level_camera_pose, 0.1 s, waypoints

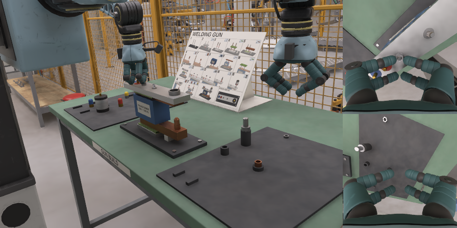R 253 216 663, 0 100 0, 81 0 -59, 18, tips 19 -17 109, 19 17 109, -19 17 109, -19 -17 109. L -126 234 950, 0 100 0, -10 0 -100, 10, tips 19 13 108, 19 -13 108, -19 -10 107, -19 9 108. Base. Camera 381, -3 33 94, 100 9 0
R563554416500600500581500441018t500500500i500500500m500500500r500500500 L469558487500600500490500400010t500500500i500500500m500500500r500500500 B500500500

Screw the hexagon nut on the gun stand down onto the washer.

L469558487500600500502500400011m500497500r500504500 B501500500
